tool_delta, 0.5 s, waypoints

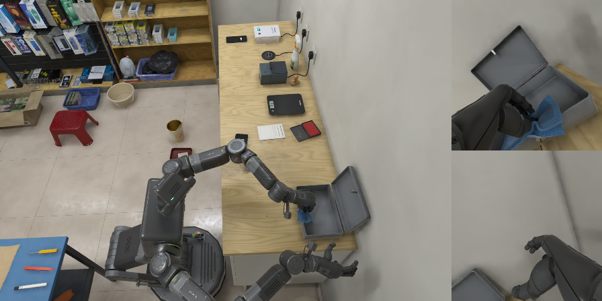R 380 1163 333, 69 42 59, 66 -1 -75, 80, tips 15 0 124, 24 94 125, 6 95 125, -10 40 66, -21 39 60. L 314 1309 588, 25 97 1, -97 25 -5, 0, tips 17 -33 124, 24 -49 125, 7 -47 125, -10 -43 56, -22 -42 51. Base. Camera 2275, -4 81 58, 100 5 0

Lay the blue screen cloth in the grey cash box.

R500501502500500500499t500501500i500500500m500500500r500500500l500500500 L500451546501500500500t499482494i497508497m499508496r499500500l500500500 B500500500
